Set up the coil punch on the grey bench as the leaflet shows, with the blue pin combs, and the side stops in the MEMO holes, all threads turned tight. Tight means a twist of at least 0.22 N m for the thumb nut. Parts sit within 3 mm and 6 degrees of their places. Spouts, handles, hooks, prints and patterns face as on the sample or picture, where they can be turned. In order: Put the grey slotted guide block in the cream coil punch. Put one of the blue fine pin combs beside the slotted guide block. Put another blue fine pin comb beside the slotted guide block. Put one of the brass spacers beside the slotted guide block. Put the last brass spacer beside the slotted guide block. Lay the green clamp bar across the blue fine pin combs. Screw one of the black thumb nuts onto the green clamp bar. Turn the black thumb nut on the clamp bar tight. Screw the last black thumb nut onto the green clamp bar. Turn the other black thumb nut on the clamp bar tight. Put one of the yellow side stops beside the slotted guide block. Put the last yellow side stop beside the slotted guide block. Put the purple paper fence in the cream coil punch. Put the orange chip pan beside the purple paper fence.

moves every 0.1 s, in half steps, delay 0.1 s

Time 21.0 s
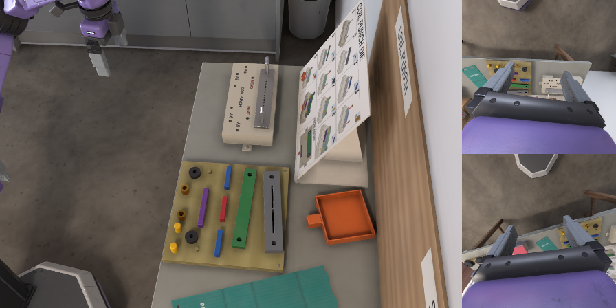C554 R371703373500600500527500596094e319682316 L418705467500600500527500596094e352691498

hold
B504500503
B515500510
B530501519
B544501528
B554502533
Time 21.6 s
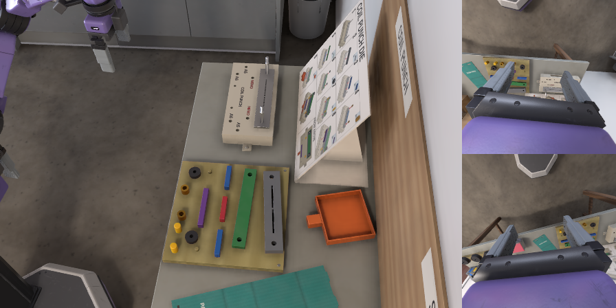C554 R381703374501600500522500598094e334682315 L424704471501600500522500598094e358691498

L512506501 B559502536
B559502537
B555502534
B547501530
B536501522
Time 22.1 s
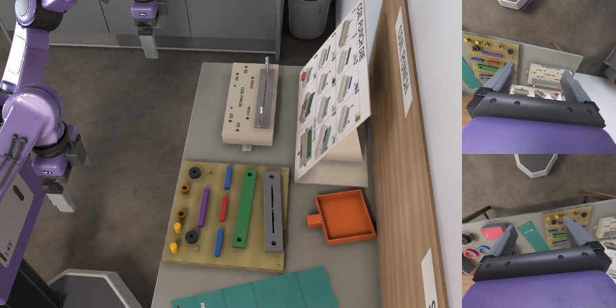C554 R416704381500600500509500600094e374682315 L445705483500600500509500600094e374691501

B521500513
L493496497 B510500502
B514500486
B528499469
R508502495 B542498454
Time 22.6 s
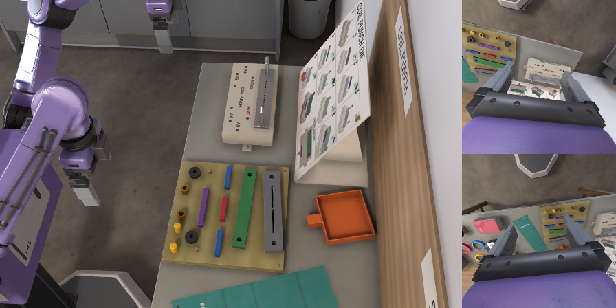C554 R423702379501600500511500599094e384682314 L454703480502600500511500599094e387691499

L529510491 B547498450
B544498456
B531499469
L478490505 B514500486
L469490512
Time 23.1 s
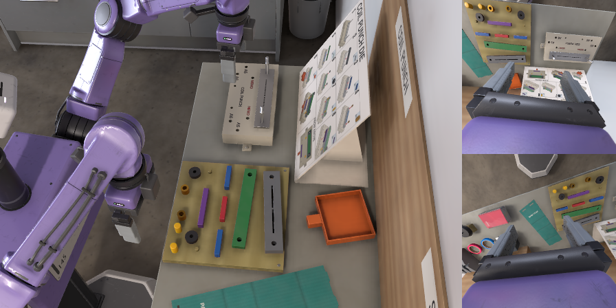C554 R445704361499600501524500597094e391682305 L490706457499600501525500597094e419691488

hold
hold
hold
hold
hold
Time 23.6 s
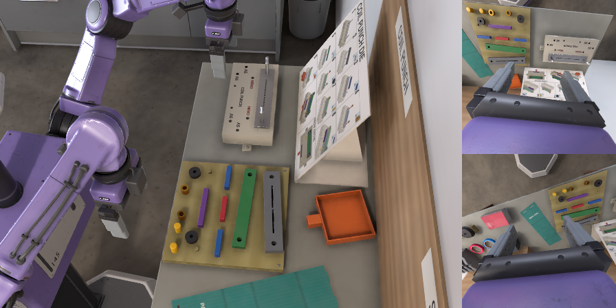C554 R442704363500600500524500597094e391682305 L486705460500600500524500597094e418691488

hold
hold
hold
hold
hold
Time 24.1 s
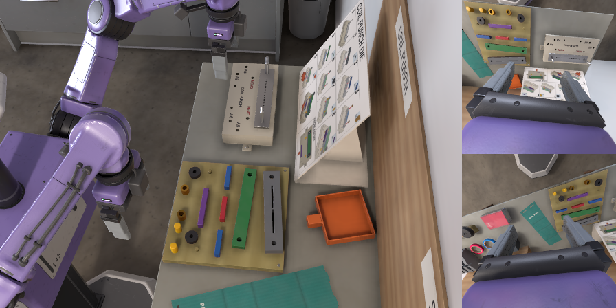C554 R441703364500600500524500597094e391682305 L485704460500600500524500597094e418691488

hold
E508503
E528510
E549519
E558522
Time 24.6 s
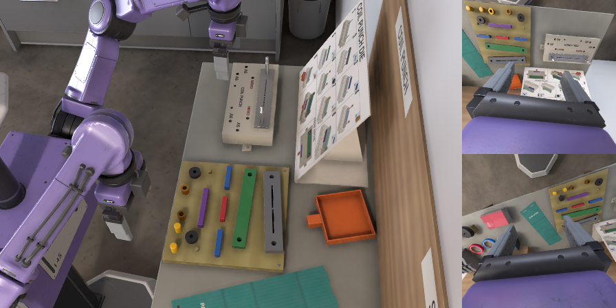C554 R441703363500600500524500597094e391682305 L485704460500600500524500597094e418691488

E546518
hold
hold
hold
hold
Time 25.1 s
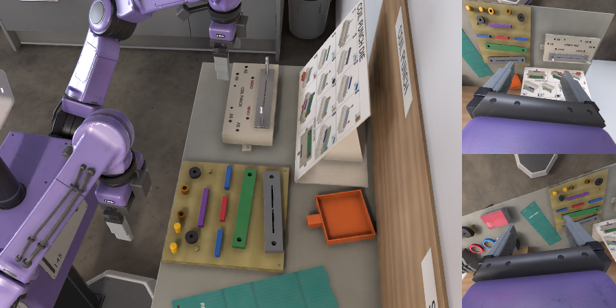C554 R441703363500600500524500597094e391682305 L485705460500600500524500597094e418691488

hold
hold
R497500492
R491500482
R484500465
R479500447
